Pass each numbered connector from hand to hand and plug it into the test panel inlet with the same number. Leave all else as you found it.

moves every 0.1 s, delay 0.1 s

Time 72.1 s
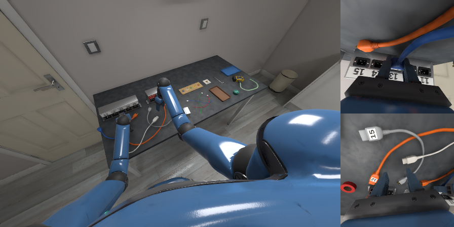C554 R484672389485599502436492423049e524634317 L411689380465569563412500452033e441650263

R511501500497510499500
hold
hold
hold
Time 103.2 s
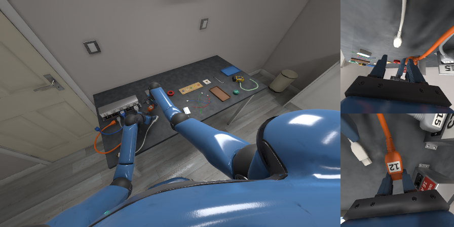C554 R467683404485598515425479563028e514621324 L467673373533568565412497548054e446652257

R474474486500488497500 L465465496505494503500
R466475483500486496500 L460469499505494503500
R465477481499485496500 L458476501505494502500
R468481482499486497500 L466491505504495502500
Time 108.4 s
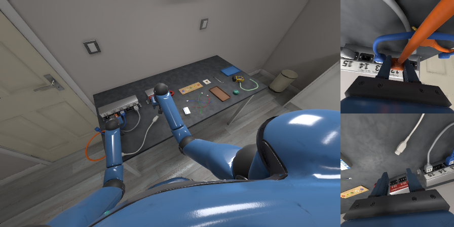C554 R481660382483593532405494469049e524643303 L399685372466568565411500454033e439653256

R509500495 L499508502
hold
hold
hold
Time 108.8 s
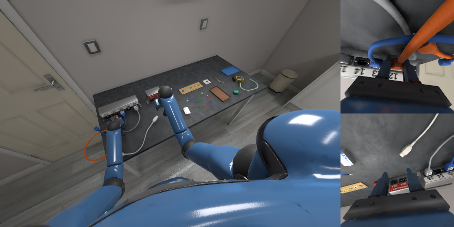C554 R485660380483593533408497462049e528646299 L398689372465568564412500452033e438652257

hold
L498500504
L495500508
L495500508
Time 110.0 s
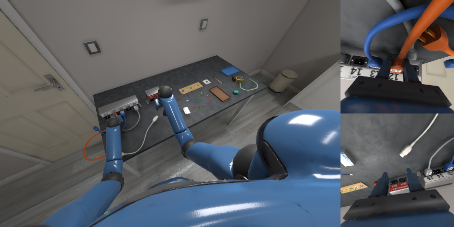C554 R485660380483593533408497462049e527646300 L396689377466569564412500452033e436650263

R499501501 L500500499
L503500494500500500500
L504501492495500498500
L504501492491500495500
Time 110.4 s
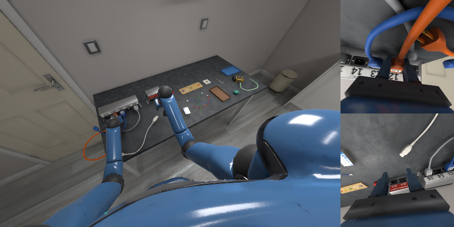C554 R485660379483593533408497462049e528646299 L397689375466570563412500452033e438651260

L503500494489500494500
R500500500 L503500495489500494500
L502499497
L500500499498500499500
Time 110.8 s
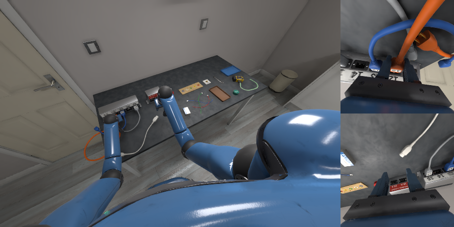C554 R485660380483593533408497462049e528646299 L398689373472581552412500453033e436649265

hold
R501499499
hold
hold
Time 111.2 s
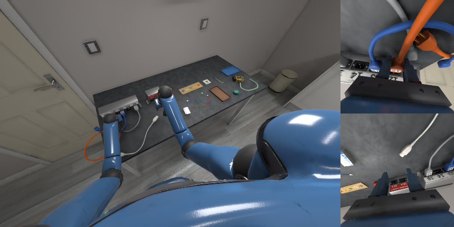C554 R485660380483593533408497462049e528646299 L398689373472581551412500453033e436648266

L498500503
L496500506
L496499507
L497499506
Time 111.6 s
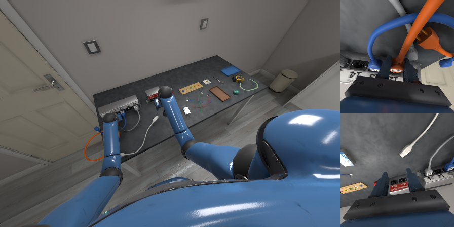C554 R485660380483593533408497462049e528646299 L397689374472581551412500453033e435648267

L497499505
L497500504
L497500504500499500500
L497500505
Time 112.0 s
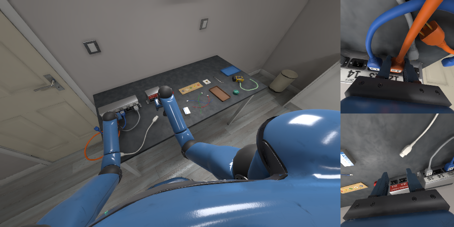C554 R485660380483593533408497462049e528646299 L396689377472581551412500453033e434646270

hold
hold
L496500507
L493499513
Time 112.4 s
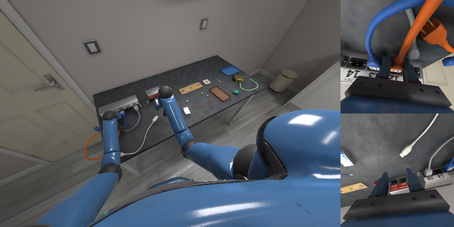C554 R485660380483593533408497462049e528646300 L396689378472581551412500452033e434646271

L490499518
L489499519
R498502503500500500500 L489499519
L489499520
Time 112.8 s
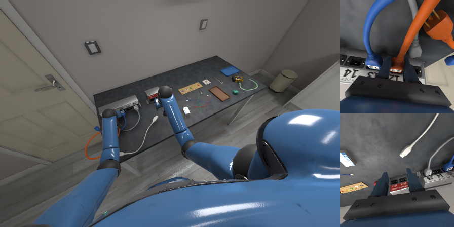C553 R485660381483593534408497462049e527646301 L393689382473582550412500452033e431643277

L490499518
L491498516
L494498509
L498498503
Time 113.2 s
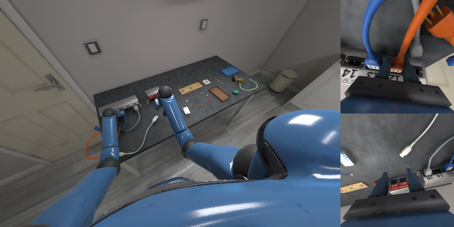C553 R485660381483593534408497462049e527646301 L393689382473583549412500452033e431642278

L500498499
L502497496
R501499498 L502497496
R501498497 L502497495
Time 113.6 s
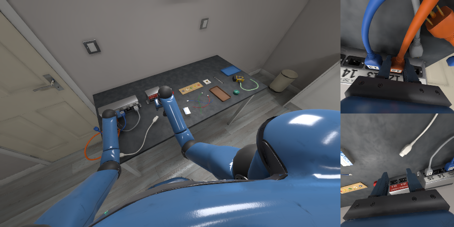C554 R485661379483593533408497462049e528646298 L395689379472582550412500452033e433644272

hold
hold
R501498498 L501498497501500500511
L500499499
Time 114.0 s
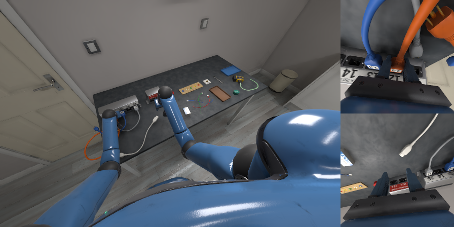C554 R485661379483593533408497462049e528646298 L395689379472582550412500452033e433644272

L500499499
L500497499
L504483494
L508470487500501500500
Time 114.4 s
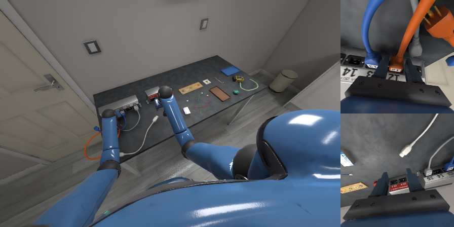C554 R485660380483593533408497462049e528646299 L394688380473582551412500452044e433644274

L512462479499504500500
L516459474497506499500
L517463472497506499500
L515472475498505499500
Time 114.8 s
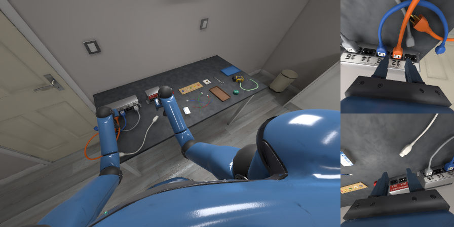C554 R485660380483593533408497462049e528646299 L400671370476583551410500457044e434647268

L509485485498503499500
hold
hold
L500500500
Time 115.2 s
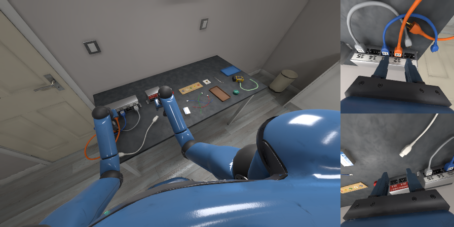C554 R485660380483593533408497462049e528646299 L403666365479584550408500461044e435649265

hold
hold
hold
hold
hold
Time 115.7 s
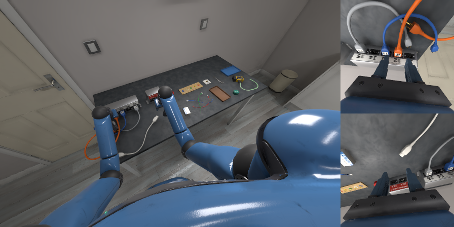C554 R485660380483593533408497462049e528646299 L403666365479584550408500461044e435649265

hold
hold
hold
hold
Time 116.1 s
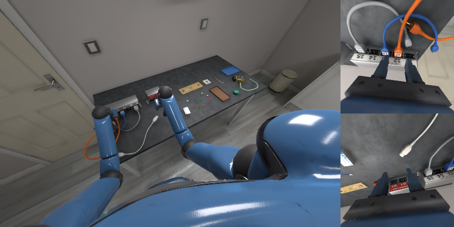C554 R485660380483593533408497462049e528646299 L403666365479584550408500461044e435649265

hold
hold
hold
hold
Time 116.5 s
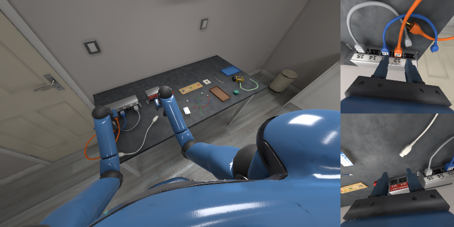C554 R485660380483593533408497462049e528646299 L403666365479584550408500461044e435649265

done
